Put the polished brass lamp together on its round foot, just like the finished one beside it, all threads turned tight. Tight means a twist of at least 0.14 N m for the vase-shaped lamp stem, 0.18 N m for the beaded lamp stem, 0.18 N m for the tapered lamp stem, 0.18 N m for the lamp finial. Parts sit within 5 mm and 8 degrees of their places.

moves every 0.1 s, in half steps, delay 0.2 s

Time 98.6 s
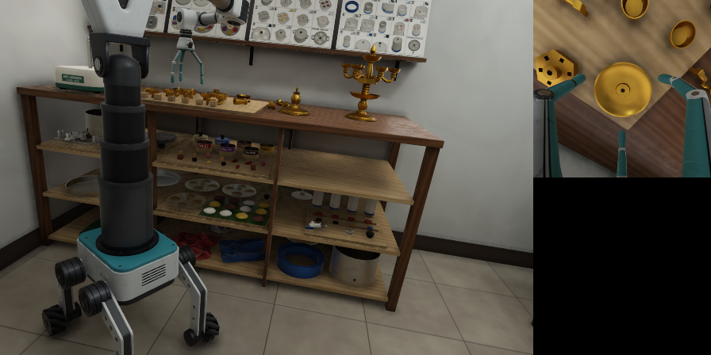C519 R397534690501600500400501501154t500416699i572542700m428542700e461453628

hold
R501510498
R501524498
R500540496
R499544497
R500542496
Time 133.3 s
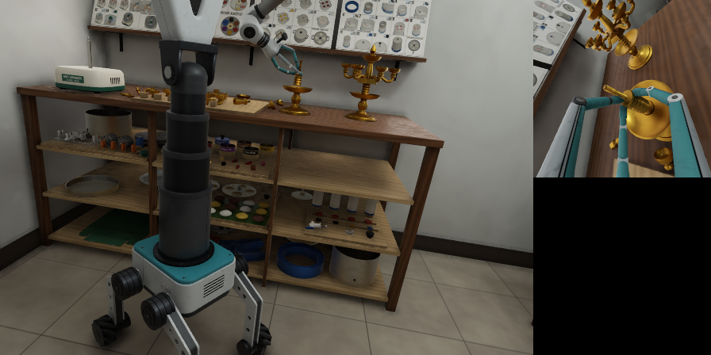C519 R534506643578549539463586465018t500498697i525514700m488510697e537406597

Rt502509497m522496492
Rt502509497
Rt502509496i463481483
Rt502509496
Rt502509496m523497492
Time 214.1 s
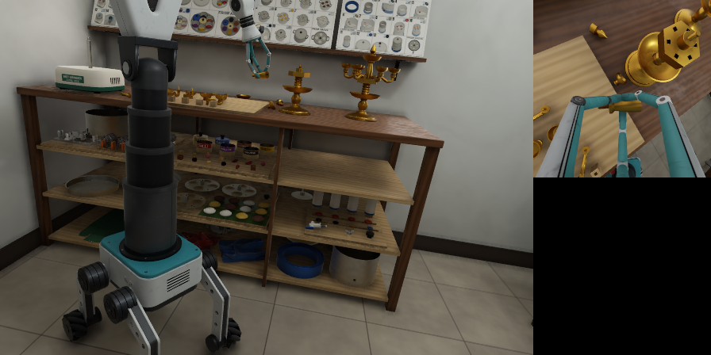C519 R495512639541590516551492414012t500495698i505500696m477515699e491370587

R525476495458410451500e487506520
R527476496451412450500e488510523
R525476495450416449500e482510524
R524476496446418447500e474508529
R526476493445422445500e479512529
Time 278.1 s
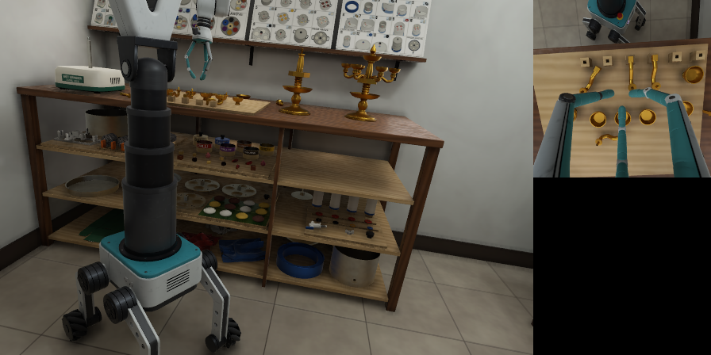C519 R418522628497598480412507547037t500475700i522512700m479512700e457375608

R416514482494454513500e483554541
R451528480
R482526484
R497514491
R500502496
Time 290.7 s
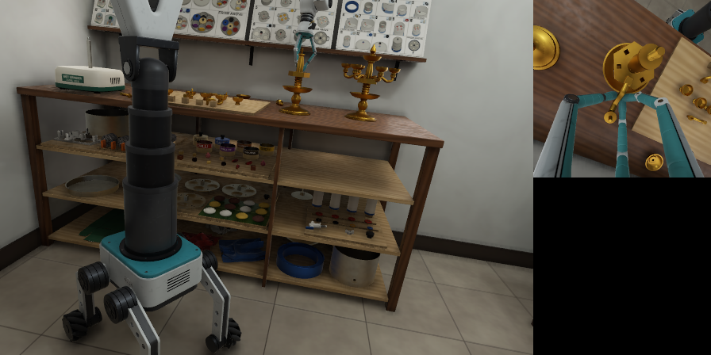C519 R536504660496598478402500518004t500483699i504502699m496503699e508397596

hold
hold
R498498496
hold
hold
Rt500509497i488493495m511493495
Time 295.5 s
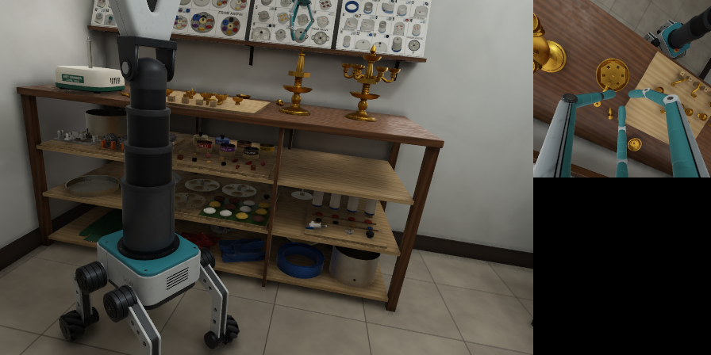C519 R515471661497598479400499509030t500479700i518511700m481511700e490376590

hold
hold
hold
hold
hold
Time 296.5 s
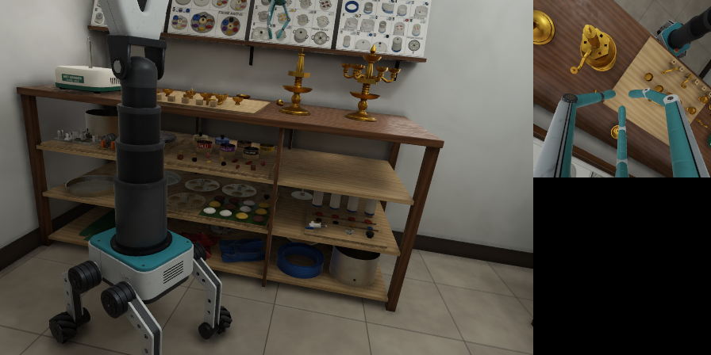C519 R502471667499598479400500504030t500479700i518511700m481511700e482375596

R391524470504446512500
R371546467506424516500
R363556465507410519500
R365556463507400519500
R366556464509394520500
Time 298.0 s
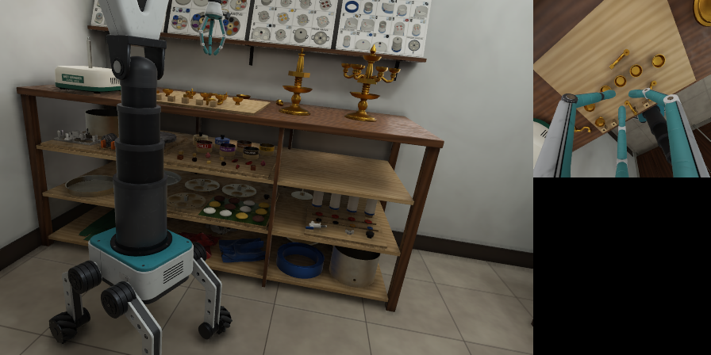C519 R429498651498600492545494411030t500479700i518511700m481511700e489389601

R392544469509386508500e476584575
R391546470510388506500e469592578
R389546469511388505500
R387548468511388505500
R383548468512386503500
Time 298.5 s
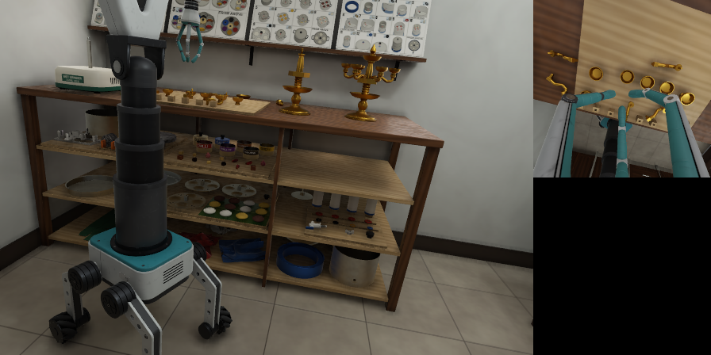C519 R405509646497600497597502477030t500479700i518511700m481511700e483406618

R380550465511386502500
R377552466512390500500
R372554466510394499500e401714543
R369554463511400498500
R366556461511404498500
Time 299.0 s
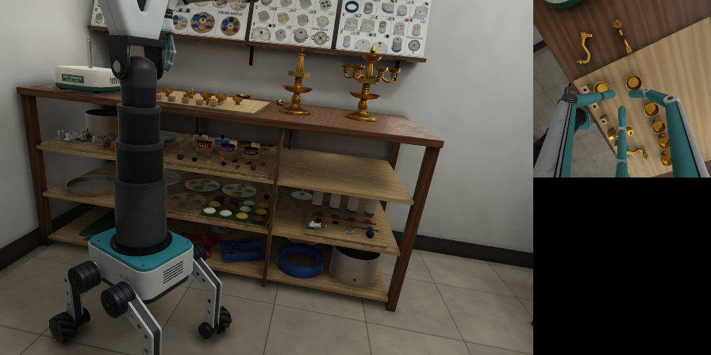C519 R379520640496600502581502559030t500479700i518511700m481510700e468446633

R372558463511416498500
R385558469511430498500
R419558479508454498500
R455554488
R484538495
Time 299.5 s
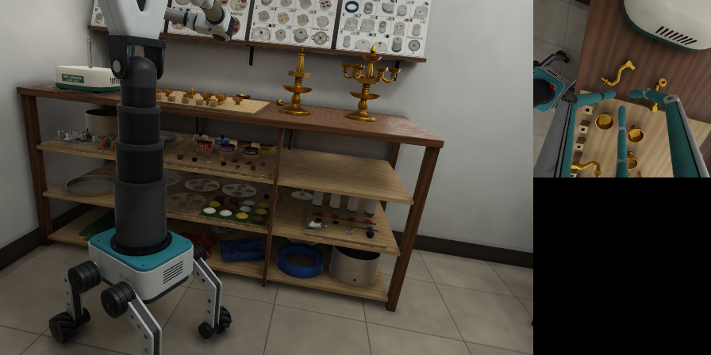C519 R350535634497600507526495596030t500479700i518511700m481510700e440473634

hold
hold
hold
hold
hold
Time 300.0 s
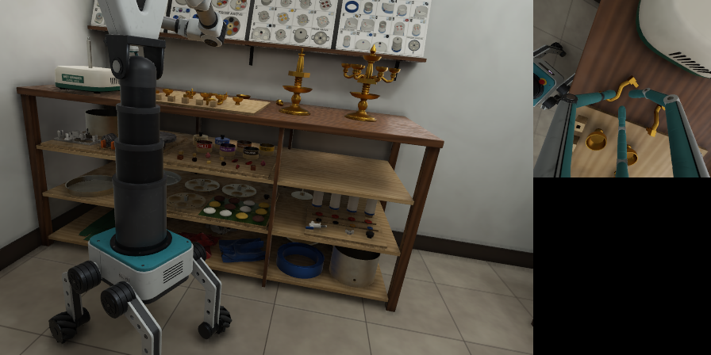C519 R348540634496600507523494597030t500479700i518511700m481510700e439475634

R500498493506498499500
R499496490512498496500
R499496490512498496500
R499496494508500498500
hold
hold
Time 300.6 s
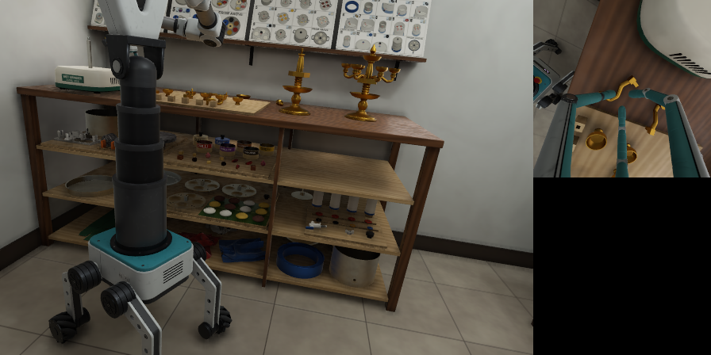C519 R348540633498599513522488597030t500479700i518511700m481510700e437475634

hold
hold
R500516500
R499536502499500502500
R498548503
R498544503
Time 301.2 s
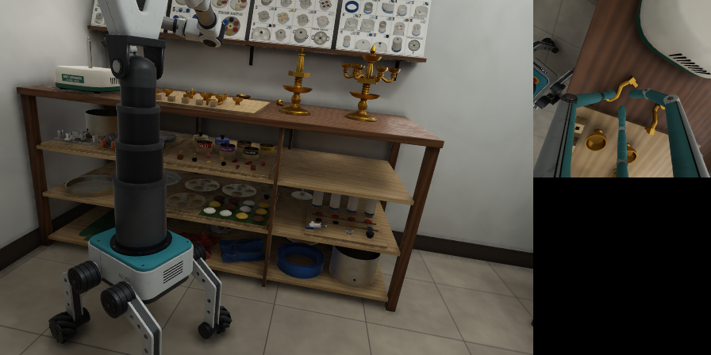C519 R347544634497599513522488597030t500479700i518511700m481510700e437476633

R499530502
R500518500
hold
hold
hold
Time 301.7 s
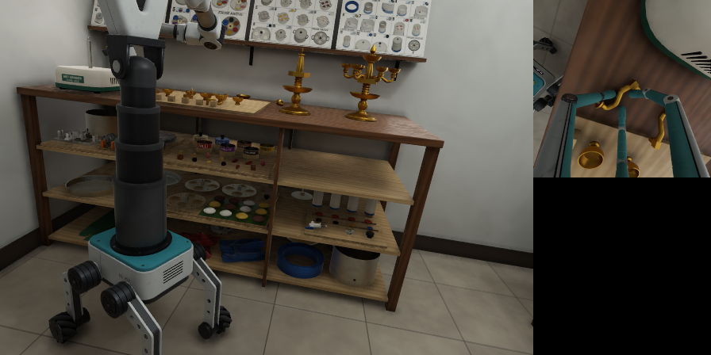C519 R347549634497599513522488597029t500479700i518511700m481510700e438478633

R501504498502502501500t500505500i495497500m505497500
R501508498
R501510498t500505500i495497500m505497500
Rt500499500i495497500m505497500
Ri495497500m505497500
Ri495497500m505497500
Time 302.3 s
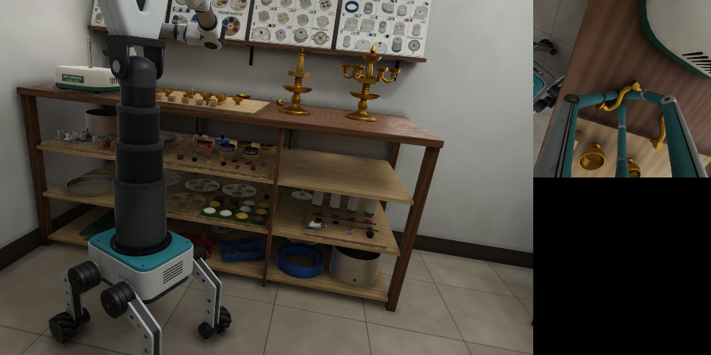C519 R347550634496599513523488597018t500483699i512508700m487508700e438478632

Rt500498501i495497500m505496500
Rt500497501i495497500m505496499
Ri495497499m506496499
Ri499499499m506496499
Rt500497501
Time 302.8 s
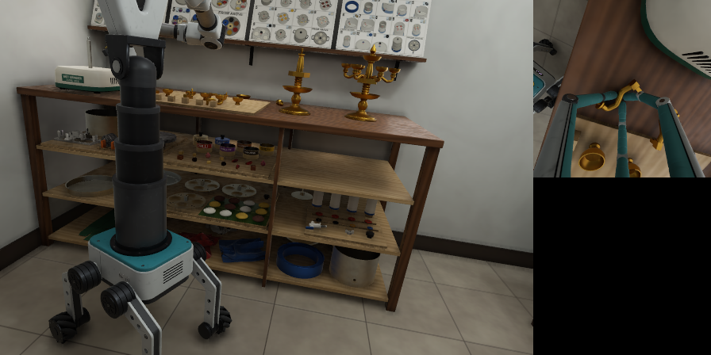C519 R347550634496599513523488597010t500482698i506504700m492505700e438478632

Rt500501500i494496497m504496497
Rt500506499i487492495m510493495
Rt500510497i483490492m515490492
hold
Ri485491493
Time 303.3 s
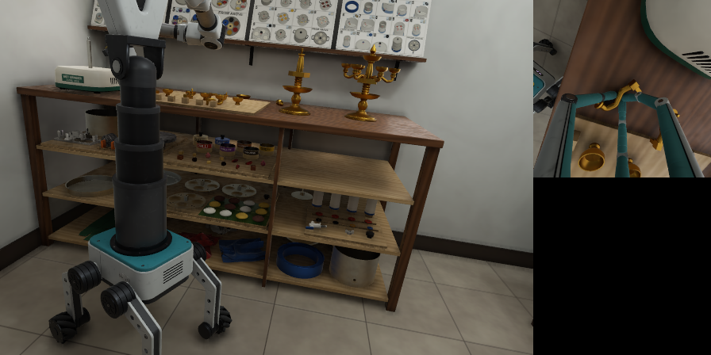C519 R347550634496599513523488597006t500482698i504502699m495503699e438478632

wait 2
R502502501
R502498501
R500494500
R501488498
R501480498
R500472496
R500466496
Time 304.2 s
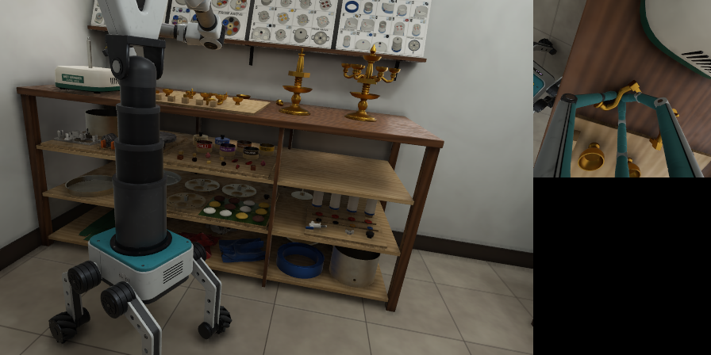C519 R347549635497599513523488597006t500482698i503502699m495502699e438478633

R500462493
R499456480
R496448462
R493438441
R490430430
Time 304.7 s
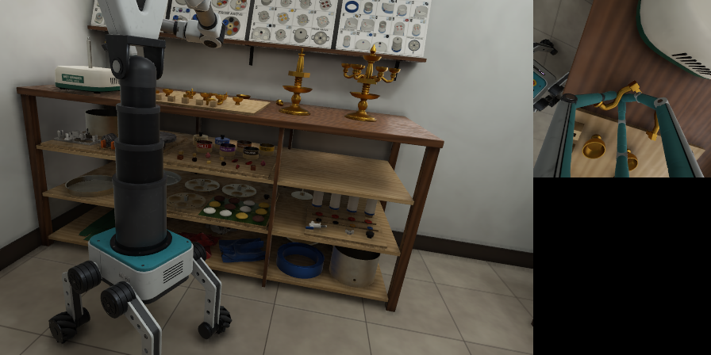C519 R347542633496599513523488597006t500482698i503502699m495502699e437476634

R492434435
R493446448
R497468467
R499484483
hold
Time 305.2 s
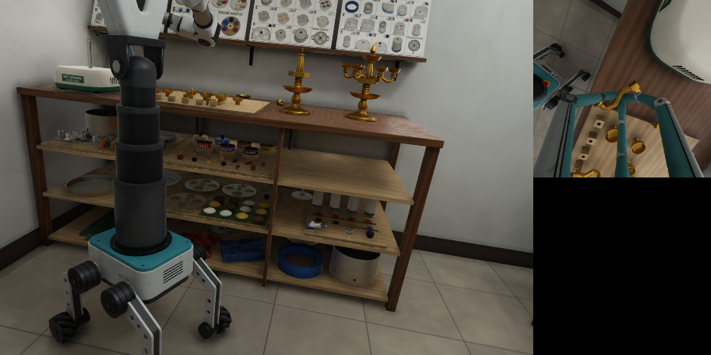C519 R345529621496599514523488597006t500482698i503502699m495502699e431476634

hold
hold
hold
hold
R501498498
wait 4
B497499491
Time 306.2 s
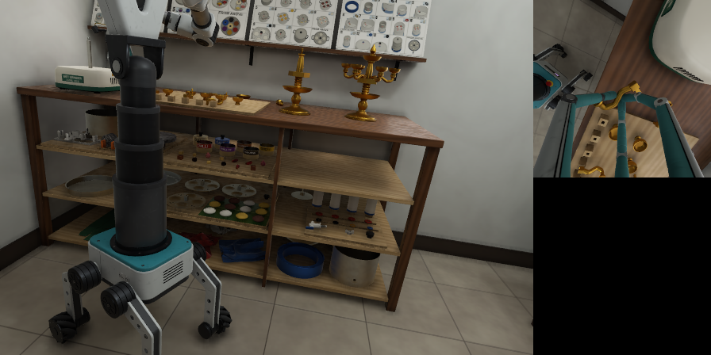C519 R345529620497599513523488597006t500482698i503502699m495502699e430476634

B491498476
B484497460
B478496446
B474496436
B473496431
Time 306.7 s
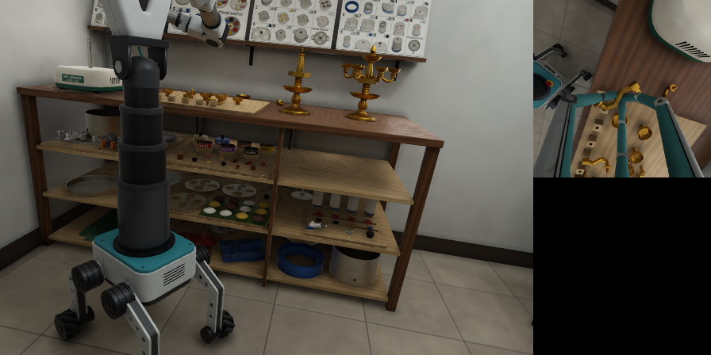C519 R368529624498599514535488593006t500482698i503502699m495502699e450476629

B473496430
B474496434
B477496443
B483497457
B490498473
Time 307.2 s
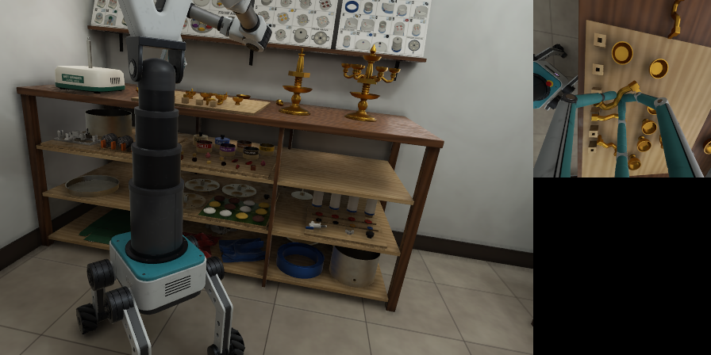C519 R407529625501599514554488583006t500482698i503502699m495502699e492476609

hold
hold
hold
hold
hold
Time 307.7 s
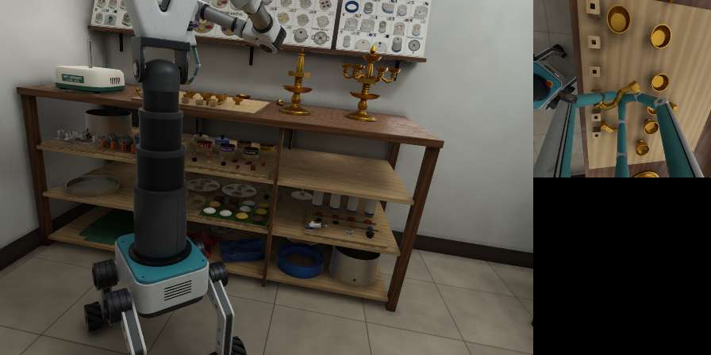C519 R414529624502599514558488581006t500482698i503502699m495502699e499476604

hold
hold
hold
hold
Re500514493
Re498526489
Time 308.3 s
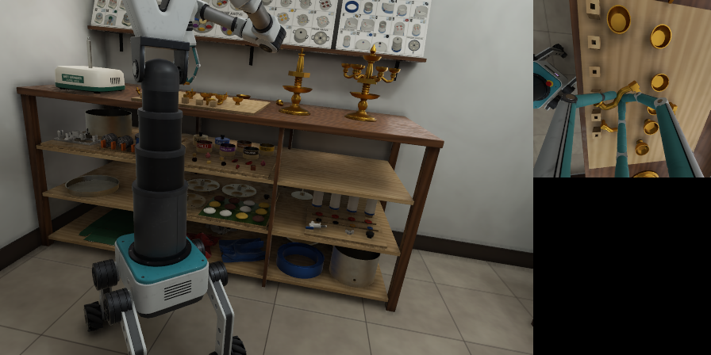C519 R415529624502599514558488581006t500482698i503502699m495502699e499476605

Re494536484
R502484494e494530487
R509468489e504516491
R520462480501506510500
R536470471502512523500
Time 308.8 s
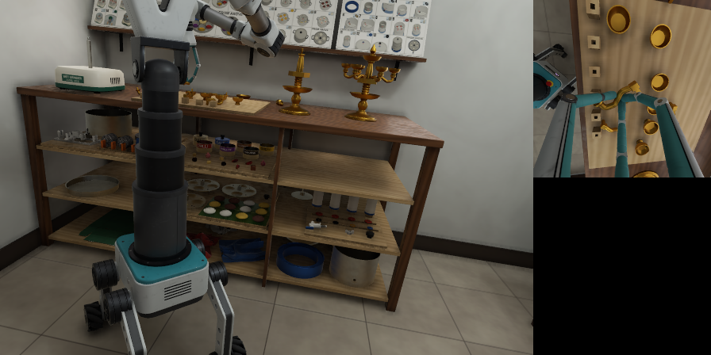C519 R415528624502599513558488581006t500482698i503502699m495502699e498482602

R543484466503516533500
R546494465503516535500
R538500470502516534500
R533502474500516533500
R527500477498514529500e608394446
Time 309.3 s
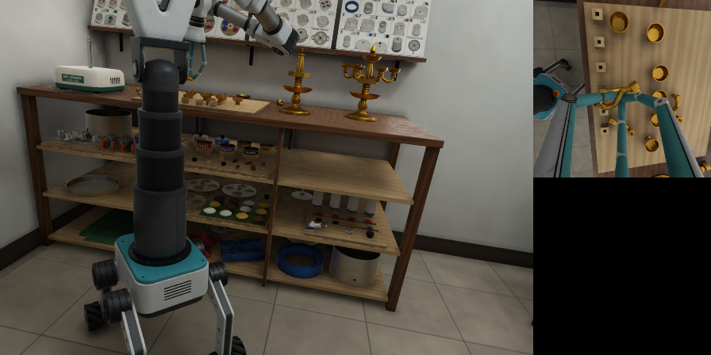C519 R422524618482597517568500574006t500482698i503502699m495502699e520473593

R522500481498510525500e582398453
R511498483497508519500e558416466
R503500485498506518500e544454464
R504498486498506518500e537496453
R512502484498508522500e544576409
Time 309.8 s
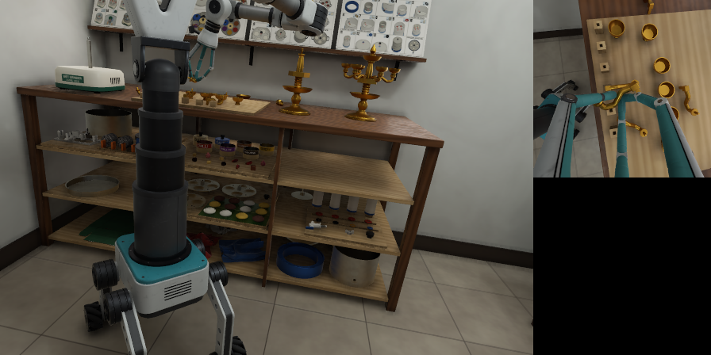C519 R426524614467593518572513568006t500482698i503502699m495502699e537454583

R525504480496512528500
R533506478494516534500
R536506478493516536500
R531504477493516536500
R528504478493514536500
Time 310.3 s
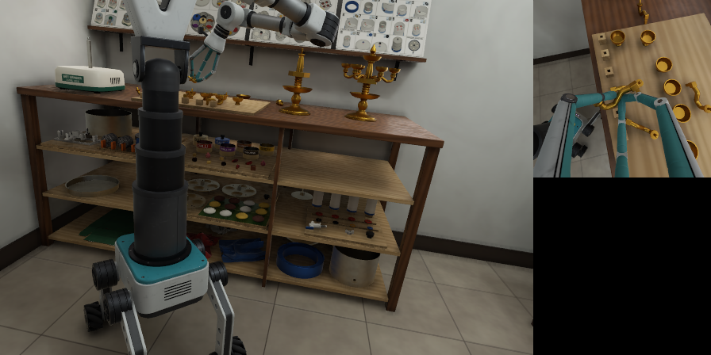C519 R429525610448583519573532561006t500482698i503502699m495502699e545476556

R527506477492514538500
R527506477492512538500
R528508478490512538500
R528506478490512538500
R528508478490512538500
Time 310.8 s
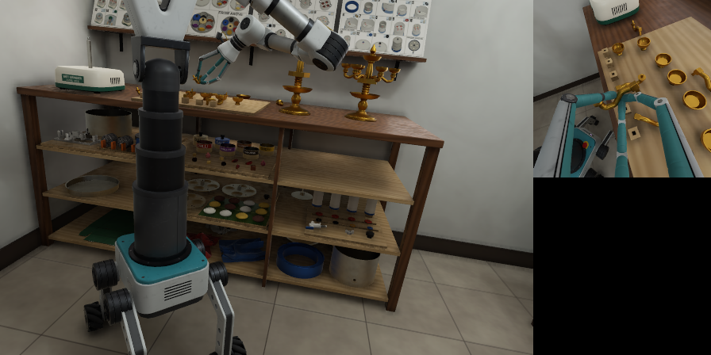C519 R434525605428567521566555551005t500482698i503502699m495502699e544490524

R530508476490510538500
R530508476490508538500
R530508476488508537500
R529510473487506539500
R533512471485506538500
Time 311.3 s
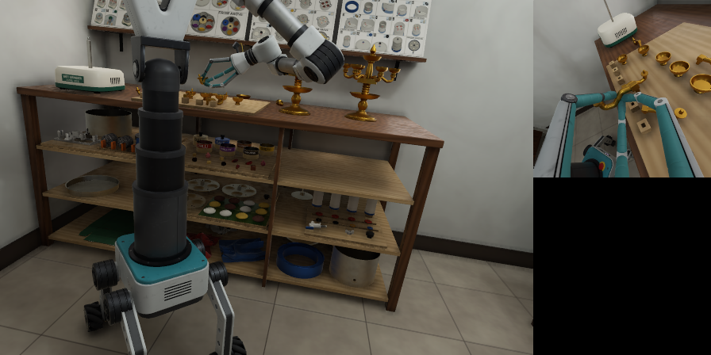C519 R440526600413545522550576541005t500482698i503502699m495502699e535498501

R533522471487504535500
R530534472489504528500
R520542480493502519500
R509542489
R502532497
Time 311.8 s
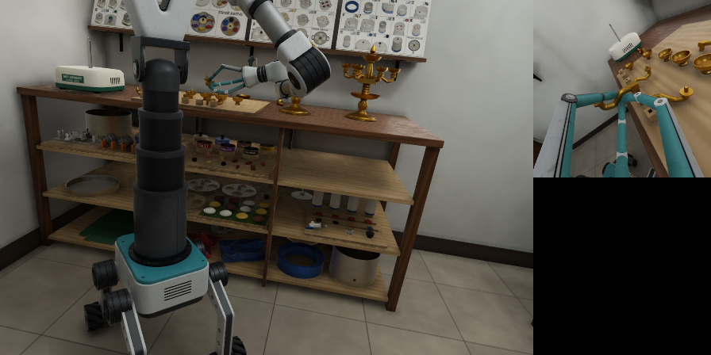C519 R446529595406525523532589533005t500482698i503502699m495502699e525504489

R498520499
R498508499
R498502499
hold
hold
